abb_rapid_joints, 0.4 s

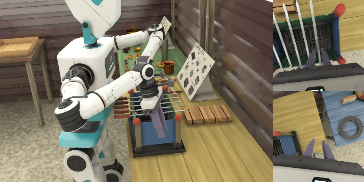R joints 103 78 -86 124 -88 93 58, 405 -340 274, 24 0 -97, -20 -98 -5, 34. L joints 103 10 -100 115 -83 78 114, 311 -16 181, 1 0 -100, 20 -98 0, 24. Torso joints 393. Base. Camera 461 -1336 920, -13 90 -43, 99 12 -6
T_ROB_R: MoveAbsJ [103.4,78.4,-86.4,124.1,-88.4,92.7,57.9], vmax, fine, tool0;
T_ROB_R: g_MoveTo 33.7;
T_ROB_L: MoveAbsJ [102.5,9.9,-100.1,114.5,-82.5,77.9,114.5], vmax, fine, tool0;
T_ROB_L: g_MoveTo 24.1;
Set_torso [392.6];
Set_base [0.0,0.0,0.0];

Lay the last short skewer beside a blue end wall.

T_ROB_R: MoveAbsJ [103.5,78.3,-86.4,124.1,-88.4,92.7,58.0], vmax, fine, tool0;
T_ROB_L: MoveAbsJ [107.6,21.7,-96.1,120.2,-76.4,82.4,115.6], vmax, fine, tool0;
T_ROB_L: g_MoveTo 27.1;
